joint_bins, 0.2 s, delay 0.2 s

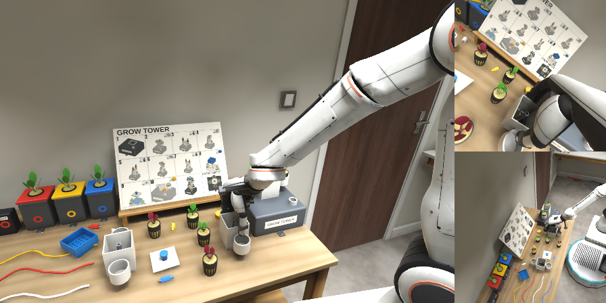R joints -33 4 136 -74 17 83, 488 242 96, 0 -1 -100, 98 19 0, 88, tips 21 12 177, 34 121 178, 9 121 178, -14 57 93, -30 55 84. Torso joints 506. Base. Camera -140 394 616, 90 -17 -39, -17 -98 3

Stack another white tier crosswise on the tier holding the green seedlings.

128 128 128 128 128 128 133 128 136 128 128 119 128 128 119 128 128 128 128 128 128 128 128 128 128 128
